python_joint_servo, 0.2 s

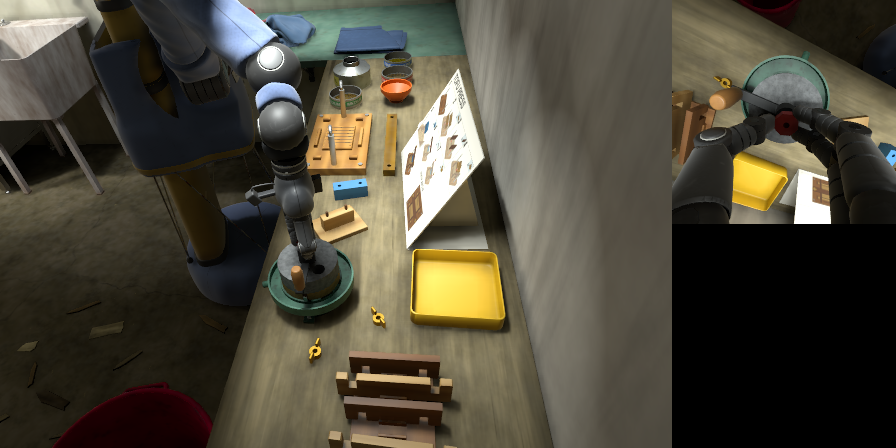R joints 5 146 -61 95 -34 52 -6, 265 -964 166, 0 0 -100, -5 100 0, 20, tips 0 -22 176, 15 21 177, -15 20 177. Torso joints 444. Base. Camera 258 -1622 796, 8 74 -67, 98 -19 -9
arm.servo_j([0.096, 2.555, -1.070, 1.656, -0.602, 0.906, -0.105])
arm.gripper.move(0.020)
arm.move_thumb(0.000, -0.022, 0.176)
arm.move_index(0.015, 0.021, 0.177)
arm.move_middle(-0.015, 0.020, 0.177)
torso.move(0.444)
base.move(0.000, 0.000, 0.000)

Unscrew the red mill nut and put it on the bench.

arm.servo_j([0.068, 2.572, -1.091, 1.661, -0.533, 0.912, -0.487])
arm.gripper.move(0.004)
arm.move_thumb(0.000, -0.013, 0.172)
arm.move_index(0.015, 0.014, 0.174)
arm.move_middle(-0.015, 0.014, 0.175)
base.move(0.000, 0.000, 0.001)
